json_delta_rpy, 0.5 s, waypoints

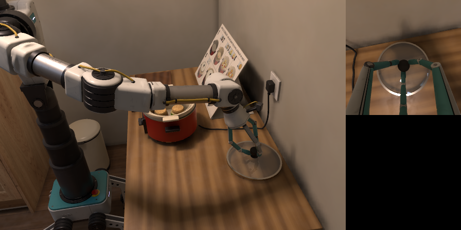R 783 -385 52, 41 -11 -91, -65 -73 -21, 28, tips 0 -20 199, 18 12 199, -17 9 199. Camera 456 -1147 807, 6 81 -58, 99 -13 -9

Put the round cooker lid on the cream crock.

{"arm": {"position": {"x": -35.6, "y": 35.0, "z": 90.0}, "rotation": {"roll": 0.0, "pitch": 0.1, "yaw": -0.1}, "grip": 0.07, "thumb": {"thumb_x": 0.0, "thumb_y": 16.1, "thumb_z": -5.0}, "index": {"index_x": -19.3, "index_y": -14.7, "index_z": -8.0}, "middle": {"middle_x": 19.1, "middle_y": -10.4, "middle_z": -7.2}}}
